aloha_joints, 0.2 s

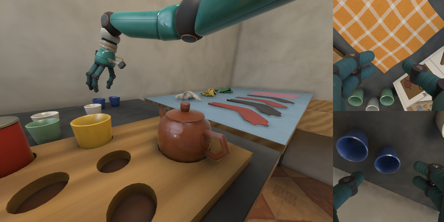R joints 111 42 -61 51 87 -78 -102, 729 -110 903, 25 26 -93, -70 72 1, 68, tips 0 -43 146, 12 42 147, -12 42 147. L joints 116 92 -66 120 -69 97 103, 424 272 975, 1 0 -100, 70 71 0, 38, tips 0 28 146, 12 -27 147, -12 -27 147. Torso joints 374. Base. Head -35 17. Camera 170 -54 942, 78 -55 -29, -58 -81 0
[2.022, 1.603, -1.158, 2.102, -1.213, 1.686, 1.803, 0.30, 0.000, 0.028, 0.146, 0.012, -0.027, 0.147, -0.012, -0.027, 0.147, 1.938, 0.729, -1.073, 0.884, 1.518, -1.365, -1.774, 0.54, 0.000, -0.043, 0.146, 0.012, 0.042, 0.147, -0.012, 0.042, 0.147, 0.374, 0.000, 0.000, 0.000, -0.618, 0.299]

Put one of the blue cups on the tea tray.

[2.016, 1.620, -1.157, 2.102, -1.219, 1.689, 1.793, 0.30, 0.000, 0.028, 0.146, 0.012, -0.028, 0.147, -0.012, -0.027, 0.147, 1.931, 0.716, -1.074, 0.872, 1.512, -1.353, -1.778, 0.54, 0.000, -0.044, 0.146, 0.012, 0.043, 0.147, -0.012, 0.042, 0.147, 0.374, 0.000, 0.000, 0.000, -0.616, 0.299]
